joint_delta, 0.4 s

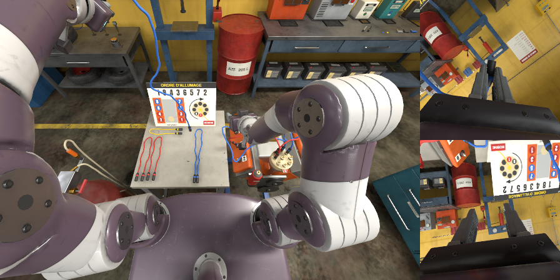R joints -11 -4 32 129 0 -34 0, 470 -108 1230, 82 16 -55, -19 98 0, 50. L joints 11 -16 7 95 0 22 -52, 499 271 1604, 93 17 -31, 13 65 75, 15. Torso joints 886. Base. Head 0 57. Camera 11 0 1748, 54 0 -84, 0 -100 0

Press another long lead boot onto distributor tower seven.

L500500500500501500500486 B500500500
